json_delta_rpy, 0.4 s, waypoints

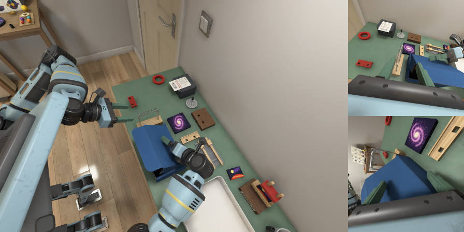R 667 -25 97, -14 78 -60, 60 -42 -68, 108. L 527 132 225, 83 1 -56, 1 -100 1, 55. Base. Camera 507 -267 814, 27 45 -85, 90 -43 6

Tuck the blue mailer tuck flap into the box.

{"right": {"position": {"x": -1.0, "y": 0.5, "z": -0.5}, "rotation": {"roll": -0.3, "pitch": -0.6, "yaw": 0.0}}, "left": {"position": {"x": 0.9, "y": -0.4, "z": -0.3}, "rotation": {"roll": 0.0, "pitch": -0.3, "yaw": 0.1}}, "base": {"forward": 0.1, "left": -0.1, "turn_left": 0.0}}
